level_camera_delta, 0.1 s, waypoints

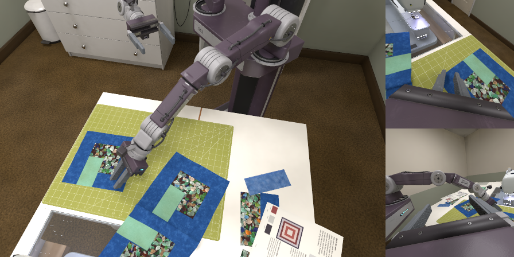R -122 546 758, 54 7 -84, -84 -4 -54, 110. L -258 797 338, -57 75 -35, -52 0 85, 24. Camera 1593, 1 82 58, 100 -1 0

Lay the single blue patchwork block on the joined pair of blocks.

R500500500 L502500499500501501500
